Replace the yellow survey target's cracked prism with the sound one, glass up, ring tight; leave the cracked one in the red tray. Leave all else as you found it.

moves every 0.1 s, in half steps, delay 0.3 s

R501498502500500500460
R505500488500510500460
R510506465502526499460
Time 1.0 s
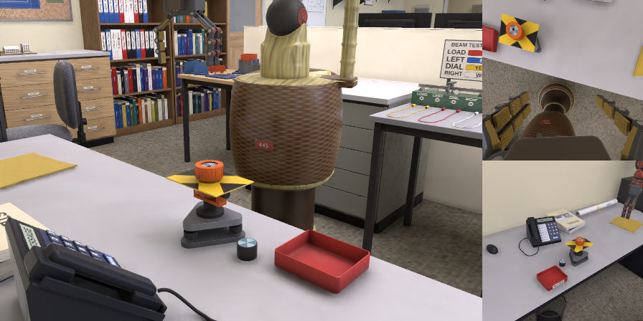C518 R467526525499600499409500542132e519393589

R517512438502536499500
R521518418500538500500
R524522409498538501500
R526524408498538499460
R526526408498538499460
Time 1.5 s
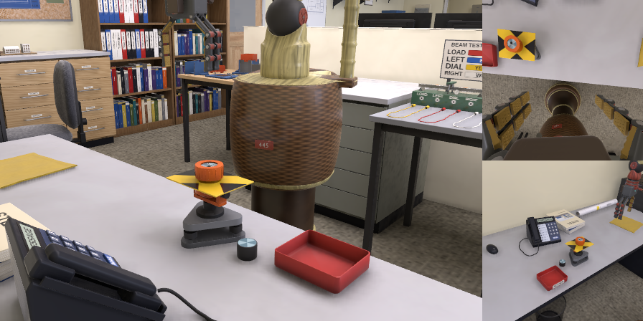C518 R469529515500600501419499559129e517395584

R526528408496538501462
R526532408496538501500
R525534411498538501500
R524540413498540499500
R522546414496540499500
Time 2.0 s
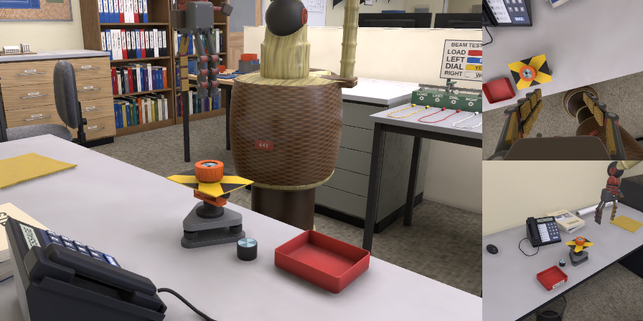C518 R476537490499600501446499584087e513402565

R520554423496538501500
R517560432498538501500
R513556452498538501500
R505548475496538501500
R502528493496528499500
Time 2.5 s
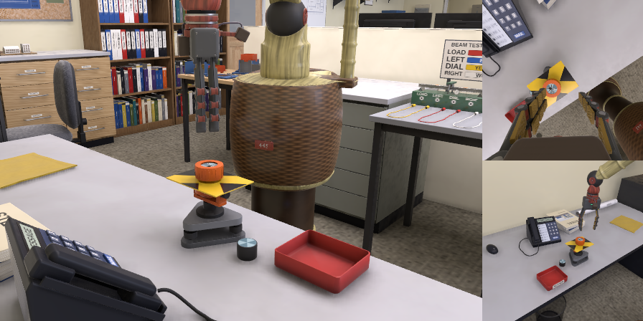C518 R483550467500600501479499598072e512414546

R501510502498514499500
hold
hold
hold
hold
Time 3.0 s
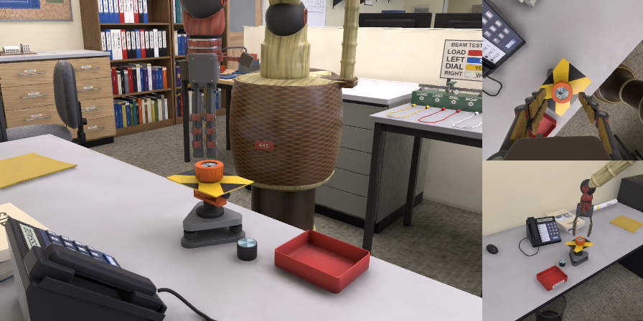C518 R484559461500600501504499600072e511422538

hold
R497494505
hold
R499494504
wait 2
R501512502500516500500
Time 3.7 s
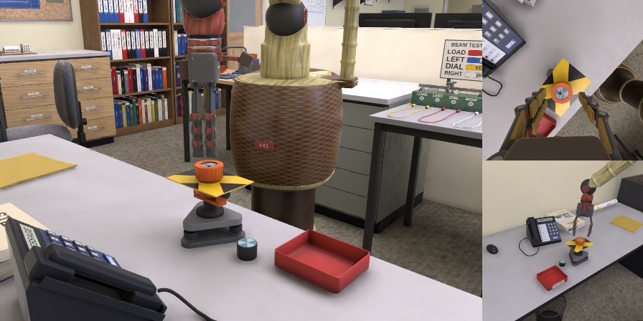C518 R484559461500600500503500600072e511422538

R504528499498532501500
R504538501501538502500
R502538501501540502500
R501534502498540501500
R499526502498536501500
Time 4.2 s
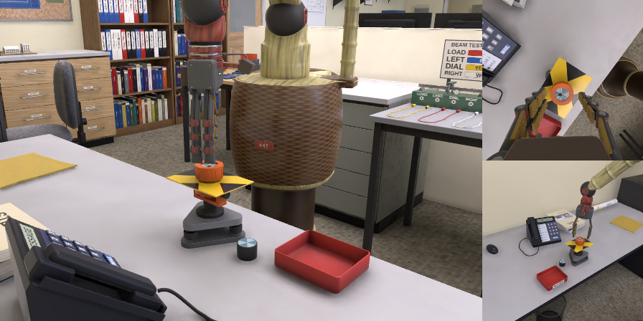C518 R485563461500600500518500598072e510424536

R497514505498522501500
R499502502
hold
hold
R499496502500500500473
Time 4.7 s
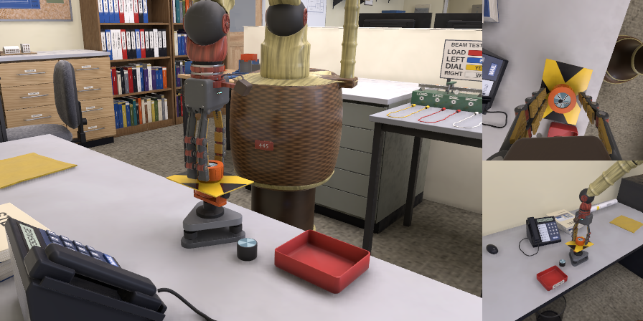C518 R485571461499600500545500589072e510428533

hold
hold
hold
hold
hold
hold
